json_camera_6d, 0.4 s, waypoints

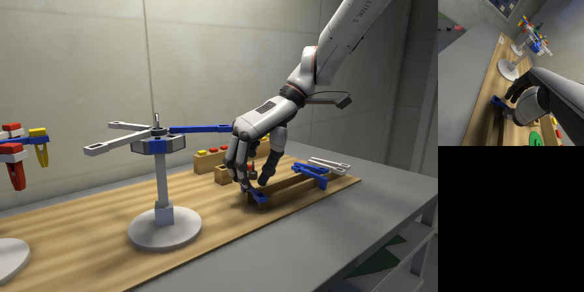R 81 76 636, -8 93 35, -95 4 -32, 23, tips 22 44 177, 33 89 178, 9 89 178, -14 57 94, -30 55 84. Base. Camera 329, -2 -96 -29
{"arm": {"position": [0.081, 0.076, 0.636], "rotation": [0.317, 0.354, -0.880, -0.945, 0.041, -0.324], "gripper": 0.023, "thumb": [0.022, 0.044, 0.177], "index": [0.033, 0.089, 0.178], "middle": [0.009, 0.089, 0.178], "ring": [-0.014, 0.057, 0.094], "little": [-0.030, 0.055, 0.084]}, "base": [0.000, 0.000, 0.000]}

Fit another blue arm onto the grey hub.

{"arm": {"position": [0.082, 0.094, 0.641], "rotation": [0.311, 0.363, -0.879, -0.947, 0.034, -0.321], "gripper": 0.023, "thumb": [0.021, 0.045, 0.176], "index": [0.033, 0.089, 0.179], "middle": [0.009, 0.089, 0.178], "ring": [-0.014, 0.057, 0.093], "little": [-0.030, 0.055, 0.085]}, "base": [0.000, 0.000, 0.000]}
